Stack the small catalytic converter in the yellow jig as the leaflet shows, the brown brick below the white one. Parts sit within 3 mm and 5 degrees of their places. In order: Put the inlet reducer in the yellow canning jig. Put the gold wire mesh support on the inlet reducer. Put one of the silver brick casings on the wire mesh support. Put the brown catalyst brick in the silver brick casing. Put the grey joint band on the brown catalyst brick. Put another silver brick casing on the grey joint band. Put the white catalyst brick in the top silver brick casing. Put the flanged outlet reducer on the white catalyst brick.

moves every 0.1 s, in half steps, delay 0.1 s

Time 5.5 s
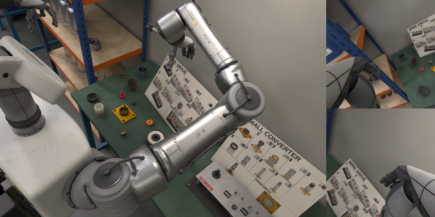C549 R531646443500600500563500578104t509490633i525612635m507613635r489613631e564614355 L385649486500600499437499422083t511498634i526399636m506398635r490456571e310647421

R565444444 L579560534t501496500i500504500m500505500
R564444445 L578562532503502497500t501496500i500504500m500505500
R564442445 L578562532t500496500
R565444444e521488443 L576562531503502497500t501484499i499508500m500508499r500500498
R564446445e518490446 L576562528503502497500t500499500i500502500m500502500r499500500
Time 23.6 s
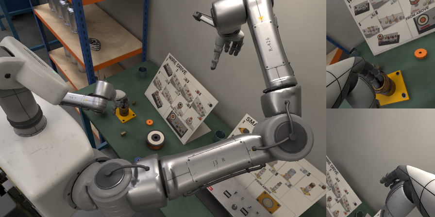C549 R562620418500600500563500578104t509490633i525612635m507613635r489613631e576604323 L465743454492600495447492416058t512491634i525411635m506424636r489456571e366701437

Li501509499m499494499
Li500502500m500494499
Li499497500m501496500
Li499495500m501498500
Li500497500
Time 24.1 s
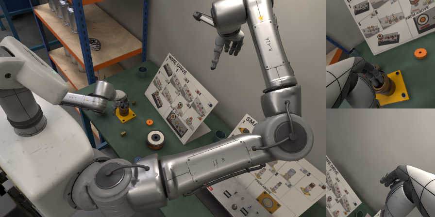C549 R562620418500600500563500578104t509490633i525612635m507613635r489613631e576604323 L465743454492600495447491416059t512491634i525417635m506415635r489456571e366701437

hold
hold
L499480499t501497500i501497500m500496500
L500464500
L503456506
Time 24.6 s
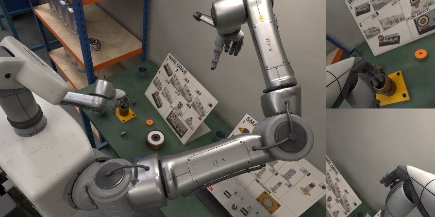C549 R562620418500600500563500578104t509490633i525612635m507613635r489613631e576604323 L465739454493600495447492416061t512489634i526412635m506412635r489456571e367700438

L505456517
L512466546i500499500
L520476576501502499500
L524486595e521466535
L525492602503502497500e522468534
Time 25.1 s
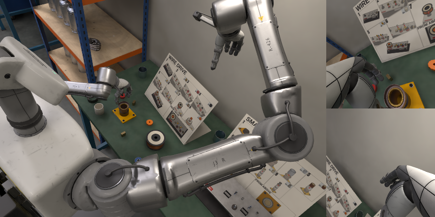C549 R562620418500600500563500578104t509490633i525612635m507613635r489613631e576604323 L469732470493600495446492416061t512488634i526411635m506411635r489456571e371694445

L527496605504502496500e526474528
L529498603503502494500e530478524
L528500602505504493500
L526504603
L526506603506502495500
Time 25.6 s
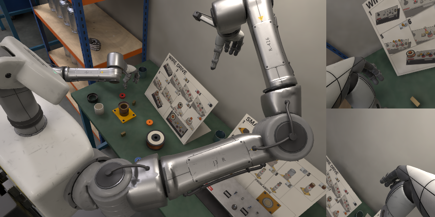C549 R562620418500600500563500578104t509490633i525612635m507613635r489613631e576604323 L477732499496600497444495418061t512488634i526411635m506411635r489456571e380687452

L528506602505504493500
L528508602
L528510602504502496500
L528514602
L526518598506500497500
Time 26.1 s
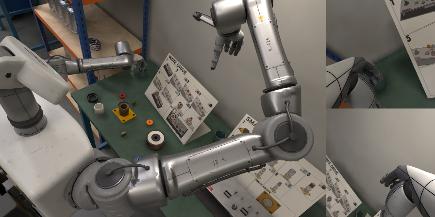C549 R562620418500600500563500578104t509490633i525612635m507613635r489613631e576604323 L484735525498600498441497419061t512488634i526411635m506411635r489456571e393683456

L524520589506500497500
L520520576
L513520550
L507518526
L500510508
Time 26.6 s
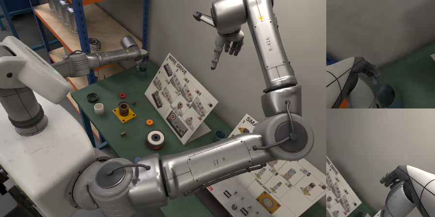C549 R562620418500600500563500578104t509490633i525612635m507613635r489613631e576604323 L490741545500600499441499419061t512488634i526411635m506411635r489456571e418675457

hold
hold
hold
hold
L499498496
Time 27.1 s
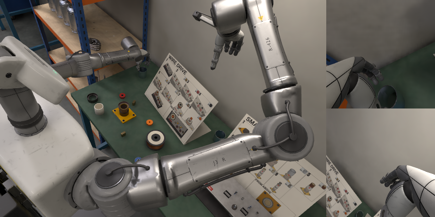C549 R562620418500600500563500578104t509490633i525612635m507613635r489613631e576604323 L490742546500600500441500419061t512488634i526411635m506411635r489456571e422674457

L497506494
L498522491
L498530491
L497524494
L497512494
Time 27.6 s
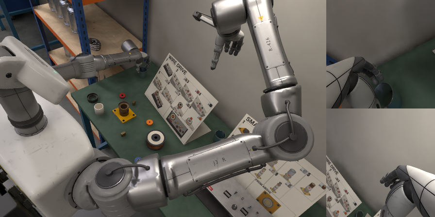C549 R562620418500600500563500578104t509490633i525612635m507613635r489613631e576604323 L491748546500600500441500419061t512488634i526411635m506411635r489456571e429674454

L496502493
hold
Lt500499500
hold
hold
Lt500497500i500502500m500502500
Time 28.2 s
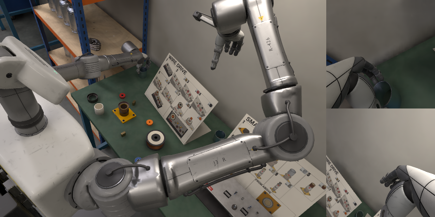C549 R562620418500600500563500578104t509490633i525612635m507613635r489613631e576604323 L491749547500600500441500419061t512488634i526411635m506411635r489456571e432673453

Lt501494500i500505500m500505500
Lt500499500i500505500
Li500505500m500505500
Li500505500m500505500
Lm500505500
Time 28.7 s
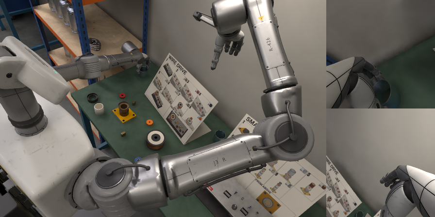C549 R562620418500600500563500578104t509490633i525612635m507613635r489613631e576604323 L491749547500600500441500419054t513486634i526416635m506416635r489456571e432673453

Li500505500m500505500
Lt500496500i500501500m500501500
Lt501489500i499502500m500503499r500500498
Lt501482498i499505499m500505498r500500497
L496494490t501481498i499507499m500507498r500500497
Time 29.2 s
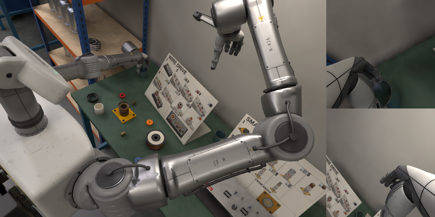C549 R562620418500600500563500578104t509490633i525612635m507613635r489613631e576604323 L491749546500600500441500419050t513485634i526419635m506419635r489456570e432673453

L501484486499502499500t501481497i499510498m500510497r500500497e497508497
L498470486t501482497r500500497e483522496
L488450481500500500500t501482497r500500497e450538499
L483434469t501482498r500500497e428540503
L481430447t501482498r500499497e418540499
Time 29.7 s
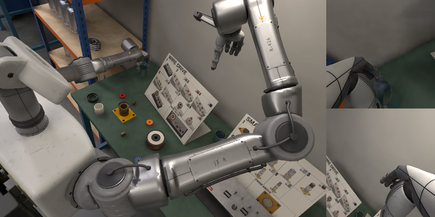C549 R563620418500600500563500578104t509490633i525612635m507613635r489613631e576604323 L490742544500600500441500419049t513484634i526420635m507420635r489456565e425679453

L478436422500500500500t501481498r500499497e418542493
L476446408t501481497m500509498e424540485
L477456403t501481497r500499498e436536483
R500500497 L478464398t501481497e444534480
L477470397t501481497r500499499e451530479
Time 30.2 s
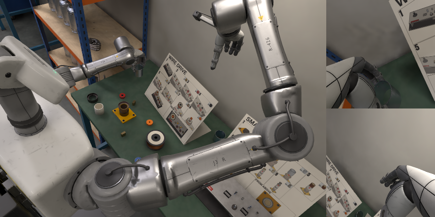C549 R562620418500600500563500578104t509490633i525612635m507613635r489613631e576604323 L484727522500600502442502419048t513484634i526420635m507420635r489455561e400692450

L477476397t500481497r499499499
L475480395t500481497
L476484393t500481497
L477488394t500481497
L478494393t500481497
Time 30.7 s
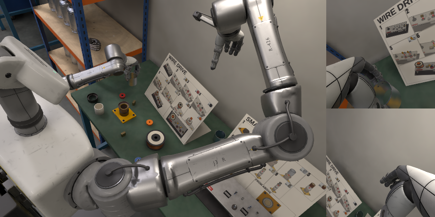C549 R562620418500600500563500578104t509490633i525612635m507613635r489613631e576604323 L476720492501600502442502419048t513484634i526420635m507420635r488454560e384703440

L478498393t500481497
L477504394t500481497
L477512397t500481497
L482522414t500481497e479524465
L488530436t500481497e483520469
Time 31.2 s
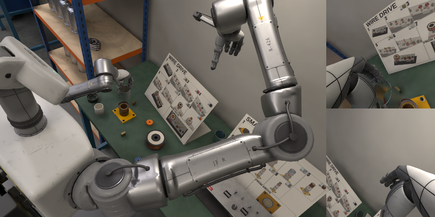C549 R562620418500600500563500578104t509490633i525612635m507613635r489613631e576604323 L470721468501600501442501419048t513484634i526420635m507420635r488454560e378710431

L495532459t500481497e490514477
L498526480t500481497e494508487
L499514493t500481497
Lt500481497
L499500499t500481497
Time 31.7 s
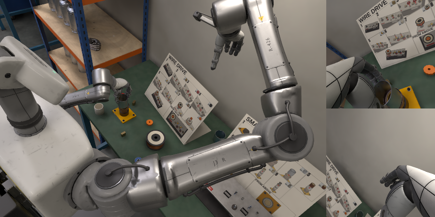C549 R562620418500600500563500578104t509490633i525612635m507613635r489613631e576604323 L469728461500600500441500419048t513484634i526420635m507420635r488454560e374713425

L499498499t500481497
Lt500481497
L501502501t500481497
L503510506t500481497
L503514506t500481497
L499514501t499481497
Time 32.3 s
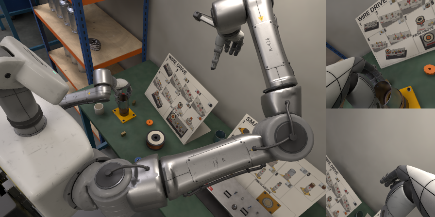C549 R562620418500600500563500578104t509490633i525612635m507613635r489613631e576604323 L469730462500600500441500419048t513484634i526420635m507420635r488454560e374713425

L499512499t499481497
L499510499t499481497
L499506499t499481497
Lt499481497i500509499
Lt499481497
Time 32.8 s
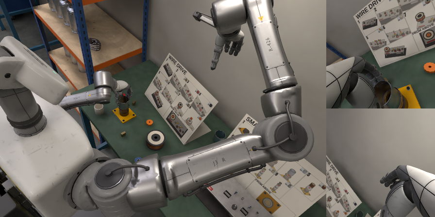C549 R562620418500600500563500578104t509490633i525612635m507613635r489613631e576604323 L469733462500600500441500419048t513484634i526420635m507420635r488454560e374714424

Lt499481497
Lt499484498i499508499m500508498
Lt500493499i499503499m500503499
Lt500501500i500499500m499500500
Lm500499500
Li500499500
Lt500501500i500499500m500499500
Lt500502500i500498500m500498500
Lt499504500i500494500m500493500r500501502
Lt500502500m500494500r500501506
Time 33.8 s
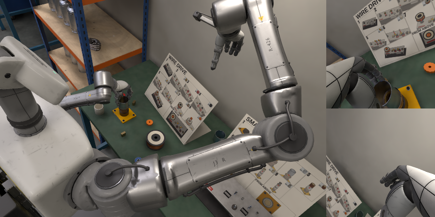C549 R562620418500600500563500578104t509490633i525612635m507613635r489613631e576604323 L469733462500600500441500419054t512487634i527417635m507417636r488454560e374714424

Lt500499500i499496500r501501506
Lr501501506
L499490499r501501505
L499476499t500499500r500501504
L499460499t500499500r500501503
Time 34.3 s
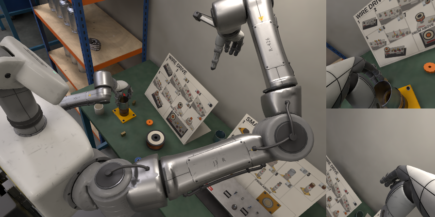C549 R562620418500600500563500578104t509490633i525612635m507613635r489613631e576604323 L469731462500600500441500419060t512487634i526412635m507411636r490456569e374714424

L499448499
L499452499
L499464499
L499478499
hold
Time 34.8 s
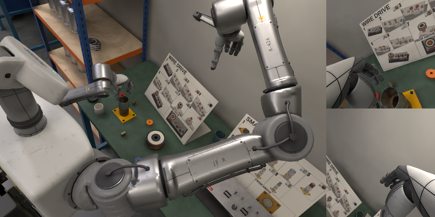C549 R562620418500600500563500578104t509490633i525612635m507613635r489613631e576604323 L469721462500600500441500419059t512487634i526412635m507411636r489457571e377711429

hold
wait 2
B500498500
B498489500
B495476500
B493462500
